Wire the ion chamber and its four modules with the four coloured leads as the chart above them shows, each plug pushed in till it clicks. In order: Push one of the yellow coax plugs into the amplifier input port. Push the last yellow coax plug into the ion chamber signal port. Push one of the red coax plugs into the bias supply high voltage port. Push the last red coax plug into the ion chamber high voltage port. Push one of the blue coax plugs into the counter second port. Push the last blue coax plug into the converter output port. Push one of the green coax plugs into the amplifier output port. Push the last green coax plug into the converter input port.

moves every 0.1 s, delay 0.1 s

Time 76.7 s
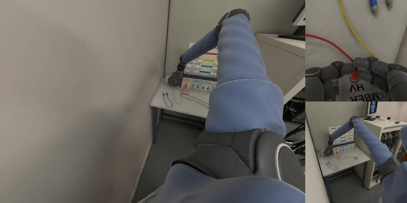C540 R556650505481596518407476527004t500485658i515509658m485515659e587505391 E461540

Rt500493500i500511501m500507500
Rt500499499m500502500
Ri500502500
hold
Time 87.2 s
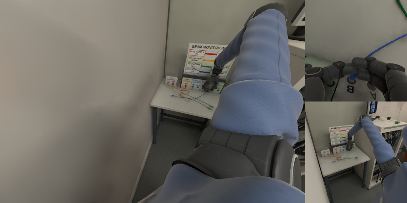C540 R647651477501600505400501502000t500490658i515500656m485511661e610502379 E461540

R499498499
R499498498
hold
hold
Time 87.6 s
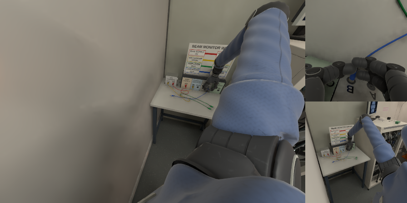C540 R646651477501600505400501502000t500490658i515500656m485510661e609501378 E461540

Rt500515489i500494496m500483490
Rt500504496i500504500m500494495
Rt500491501i500515502m500507498
Rt500487501m500511500
Rt500486501i500517503m500512501
Rt500492500m500507501
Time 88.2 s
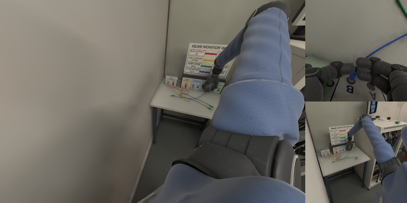C540 R646651477501600505400501502008t500483658i515511658m485515659e609501378 E461540

Rt500498500m500502500
Rt500501500i500504501
R500496498i500502501
R499492497i500501501
